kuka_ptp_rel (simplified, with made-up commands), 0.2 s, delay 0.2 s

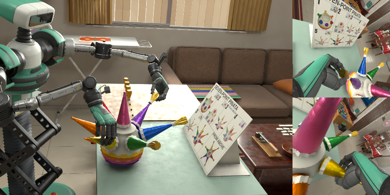R joints 76 53 -64 105 44 -93 57, 561 -269 160, -9 -16 -98, 95 -30 -4, 32, tips 15 22 124, 22 70 126, 4 67 125, -12 62 122, -27 64 109. L joints 89 43 -80 64 123 -54 55, 663 132 219, -14 -94 -32, -82 -7 57, 21, tips 15 -28 124, 22 -65 126, 4 -63 125, -13 -57 121, -28 -60 109. Torso joints 239. Base. Camera 977 -1318 801, -22 90 -37, 96 27 7

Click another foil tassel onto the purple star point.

R: PTP_REL {A1 0.01, A2 0.01, A3 0.00, A4 0.05, A5 0.00, A6 -0.03, A7 0.03}
R: GRIP(16.6)
L: PTP_REL {A1 -0.16, A2 -0.18, A3 -0.08, A4 0.42, A5 -0.31, A6 0.52, A7 0.44}
L: GRIP(5.9)
